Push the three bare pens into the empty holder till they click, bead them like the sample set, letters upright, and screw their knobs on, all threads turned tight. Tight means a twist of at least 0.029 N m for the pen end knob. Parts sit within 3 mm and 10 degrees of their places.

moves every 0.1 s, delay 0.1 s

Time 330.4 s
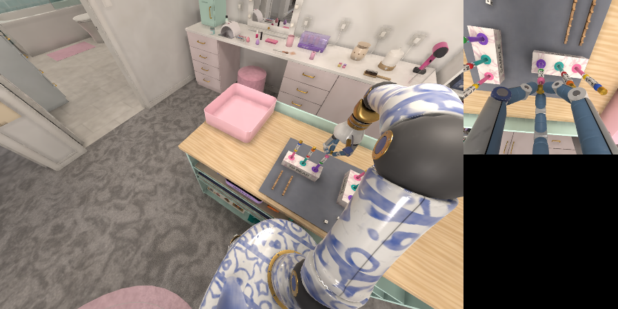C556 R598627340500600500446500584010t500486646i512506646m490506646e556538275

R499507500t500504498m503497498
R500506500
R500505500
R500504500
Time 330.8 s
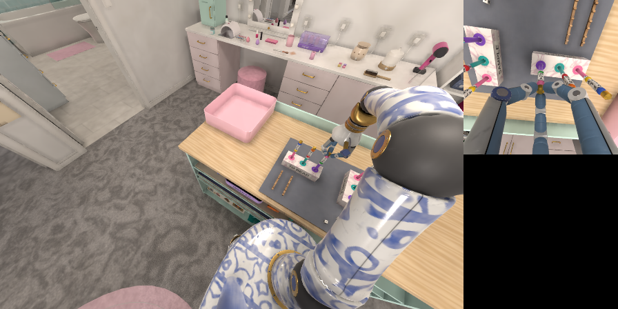C556 R598629340500600500446500584010t500486646i512506646m489506646e556538275

R500503500
hold
hold
R500501499500522500500
R500501499500545500500
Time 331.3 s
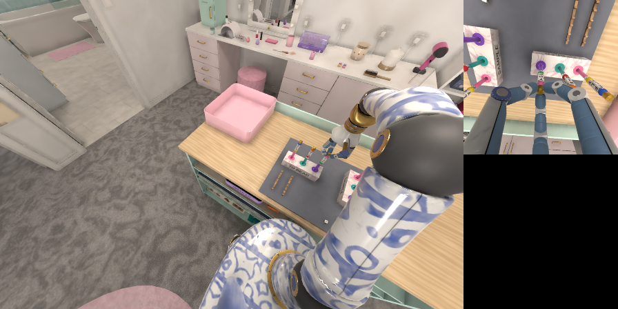C556 R598630340500600500446500584010t500486646i511506646m489506646e556539276

R500501499499555501500
R500501499499557501500
R500501499500556500500e490503507
R500501499500556500500
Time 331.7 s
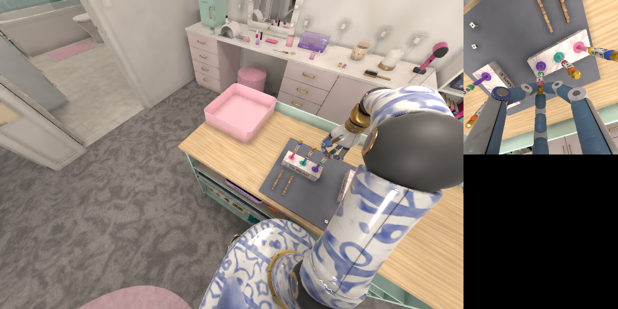C556 R598630340499600499513501599010t500486646i511507646m489506646e554539278

R500501499500556500500
R500501499500557500500
R499501499500557500500
R499501499500557501500e488505508
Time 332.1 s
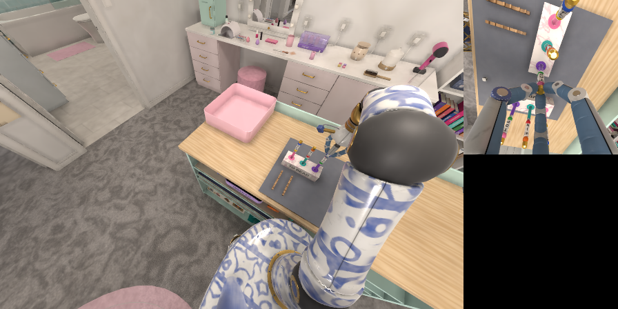C556 R598630340499600500581501559010t500486646i511507646m489506646e550540280

R499501499500556501500
R499501499500556500500
R499501499500557500500
R499501499500556500500
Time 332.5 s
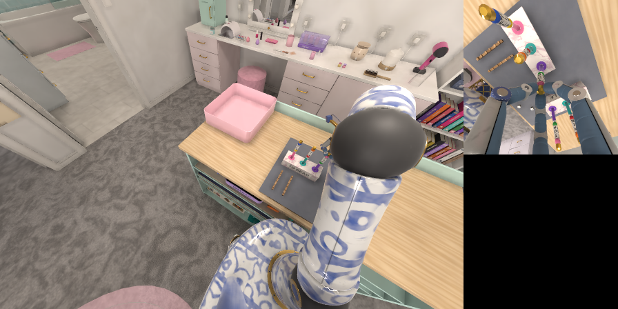C556 R598630340498600501598502481010t500487646i511507646m489506646e546542283

R499501500499556501500
R498501500500557501500e485509512
R499502500500556500500
R498501500500556500500
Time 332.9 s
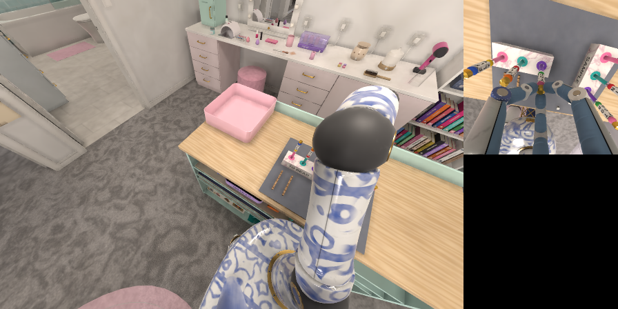C556 R597630340498600501554502416010t500486646i512507646m490506646e540545286

R499501500500557500500
R499501500499557500500
R499501501499556501500
R500501501500552501500
